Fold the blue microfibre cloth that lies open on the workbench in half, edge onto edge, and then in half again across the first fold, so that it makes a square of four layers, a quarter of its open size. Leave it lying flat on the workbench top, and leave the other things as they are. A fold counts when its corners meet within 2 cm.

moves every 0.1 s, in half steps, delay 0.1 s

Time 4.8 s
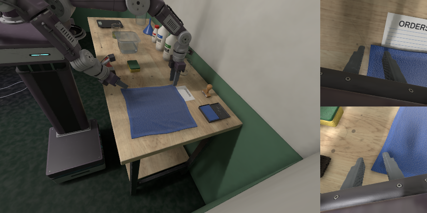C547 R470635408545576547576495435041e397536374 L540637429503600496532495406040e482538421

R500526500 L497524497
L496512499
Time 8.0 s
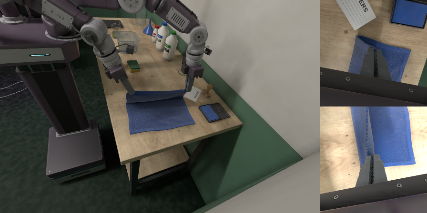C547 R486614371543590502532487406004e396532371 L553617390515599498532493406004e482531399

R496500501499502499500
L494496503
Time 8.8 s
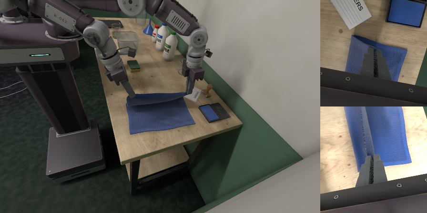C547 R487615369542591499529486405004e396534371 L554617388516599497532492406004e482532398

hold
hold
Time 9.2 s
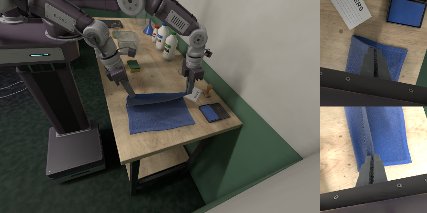C547 R487615369542591499529486405004e396534371 L554617388516599498532493406004e482531398

R517528449497502486500 L520524444497502486500
R525546431495504480500 L526540424495504480500
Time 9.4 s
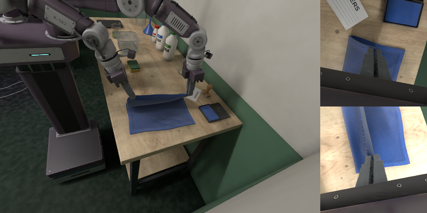C547 R488617366545589498528484405004e397535370 L555619385519598497531491405004e482532397

R525556428495504477500 L529550421492504477500
R519560437493504479500 L523556432492504480500
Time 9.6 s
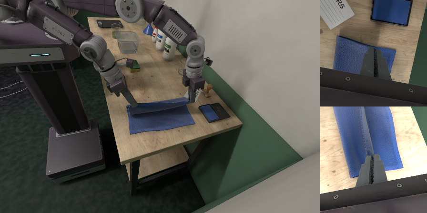C547 R491623359551586496526480405004e397538367 L558624376526597495529487405004e482535394

R515556452493504482500 L517554449493504482500
R509546469496504484500 L510546468493502484500
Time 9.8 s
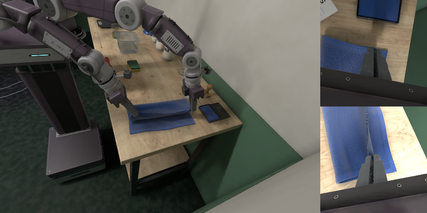C547 R493629352557582494523477405004e397543364 L561630369532595492527483405004e481540390

R503534480497502489500 L504534482494502489500
R499518490499502493500 L500516492
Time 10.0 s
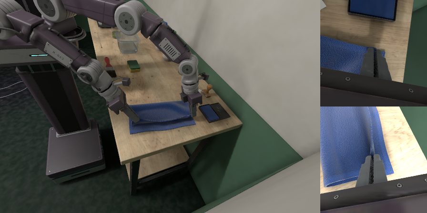C547 R495634349561579492521475405004e397549363 L562635366536593490526480405004e481543389

hold
R497498500499500499500
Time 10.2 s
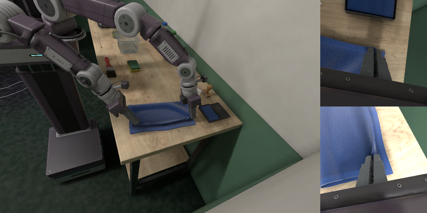C547 R495636348562578492520474405004e397551362 L562637366537592490525479405004e481545388

hold
hold
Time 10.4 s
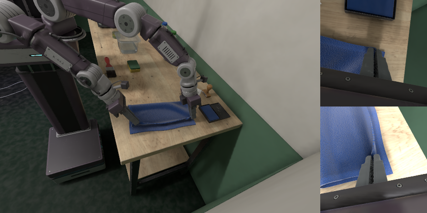C547 R495636348562578491520474406004e397551362 L562637365537592490525479405004e481545388

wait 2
R493496501
R493494501 L497496503
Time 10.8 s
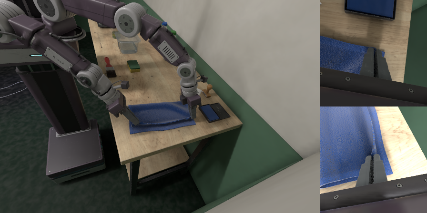C547 R495636348562578491520473406004e397551362 L562637365537592490525479405004e481545388

hold
hold
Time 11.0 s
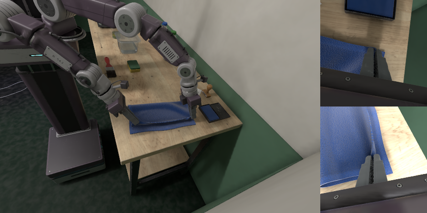C547 R495635348563578491520473406004e397550362 L562637366537592490525479405004e481545388

hold
R487498496500500506500 L487496498500500503500
R480498494500500508520 L480496497500500506520
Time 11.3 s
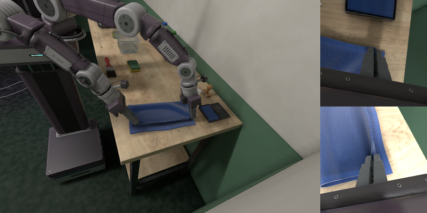C547 R495635348562578491520473406004e397550362 L562636366537592490525479405004e481545388

R484494496 L483496497
R492494497500500503534 L490496498501500501536
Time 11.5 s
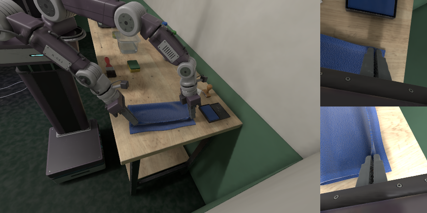C547 R493635348560580491521474406006e397549362 L561636365536593490526480405004e481544388

R497492500 L496492501
R496486501 L496486501500502500500
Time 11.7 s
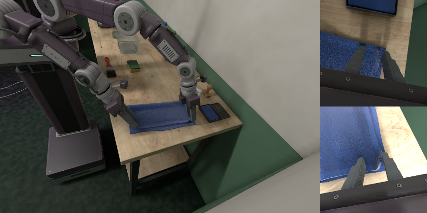C547 R492635347559580491521474406040e397548361 L560636365535593490526480405040e481543388

R489470500501502504500 L491468503500504500500
R479452498504504510500 L484450501501506501500
